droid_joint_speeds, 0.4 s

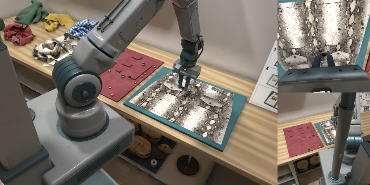R joints 15 44 12 105 -14 33 -5, 558 -51 72, 0 1 -100, -19 98 1, 19. Torso joints 521. Base. Camera -211 -485 712, 58 53 -62, 70 -72 4

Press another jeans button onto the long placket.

[0.09, 0.12, 0.00, -0.22, 0.00, 0.10, -0.12, 1.00, 0.000, 0.000, 0.000, 0.000]
